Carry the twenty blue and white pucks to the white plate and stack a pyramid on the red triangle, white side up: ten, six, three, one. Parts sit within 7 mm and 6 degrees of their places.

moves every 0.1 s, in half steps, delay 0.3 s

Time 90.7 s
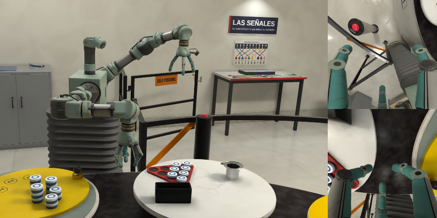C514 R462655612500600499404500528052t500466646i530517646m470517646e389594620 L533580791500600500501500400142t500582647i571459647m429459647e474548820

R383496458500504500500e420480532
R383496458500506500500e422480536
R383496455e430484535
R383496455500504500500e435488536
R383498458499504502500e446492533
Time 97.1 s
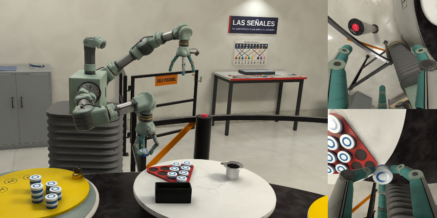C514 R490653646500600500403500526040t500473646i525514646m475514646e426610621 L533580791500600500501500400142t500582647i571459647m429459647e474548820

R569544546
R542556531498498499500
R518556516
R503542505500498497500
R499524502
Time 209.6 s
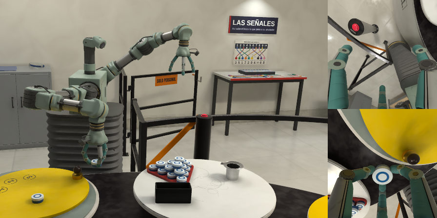C514 R439656617499600500448500586040t500472646i525514646m476514646e372591625 L533580791500600500501500400142t500582647i571459647m429459647e474548820

R609498551498460499500
R610500553500460497500
R612498554501460498500
R612498557500460500500
R612500557500462500500
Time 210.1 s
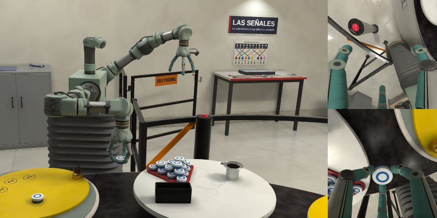C514 R465656628499600500423500564040t500472646i525514646m476514646e398598619 L533580791500600500501500400142t500582647i571459647m429459647e474547820

R612500554498464499500
R612500554500466497500
R608500553500470500500e619526536
R594500547500476500500e606512539
R578498538498480499500e585508536
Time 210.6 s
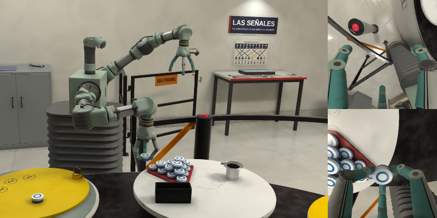C514 R491657640499600500407499537040t500472646i525514646m476514646e428611622 L533580791500600500501500400142t500582647i571459647m429459647e474547820

R555498528498486499500
R534496519
R515496510i488494496m511492496
hold
hold
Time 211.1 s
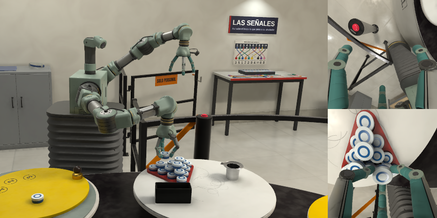C514 R511657649499600500402499521040t500472646i525514646m476514646e446613629 L533580791500600500501500400142t500582647i571459647m429459647e474547820

hold
hold
R500514500500498497500
R500530500
R498538499501500498500
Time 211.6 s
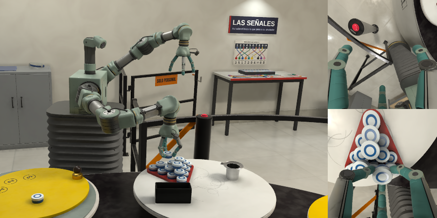C514 R512657650499600500402499520040t500472646i524514646m475514646e446613629 L533580791500600500501500400142t500582647i571459647m429459647e474547820

R499532502
R499522502
R497514503t500506498i492495497m510495496
Rt500502499i497498499m503498499
Rt500499500i501500500m499500500
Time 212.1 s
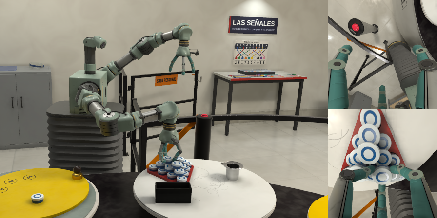C514 R512665650500600500402500520040t500472646i524514646m475514646e445616629 L533580791500600500501500400142t500582647i571459647m429459647e474547820

Rt500498500i502501500m498501500
Rt500498500i502502500m498501500
Ri501501500
R499494502
R499482502t500499500i501500500m499501500
R496468502i501501500
R489452498t500498500
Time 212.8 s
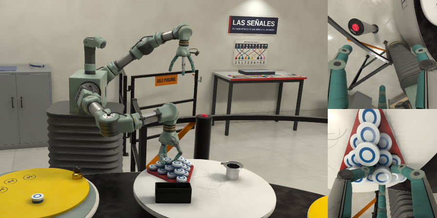C514 R512666650500600500402500520046t500469646i527516646m472515646e445617629 L533580791500600500501500400142t500582647i571459647m429459647e474547820

R478442489i501501501
R451446471t500499501
R424458456t500498500i502501500m499501500
R402474442i502501500
R393486437t500499500m499501500
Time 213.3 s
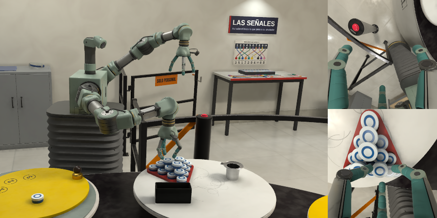C514 R509656647500600500402500520049t500467646i528517647m472516646e442612627 L533580791500600500501500400142t500582647i571459647m429459647e474547820

R389494433
R390496435
R390496435
R390498435
R390498432
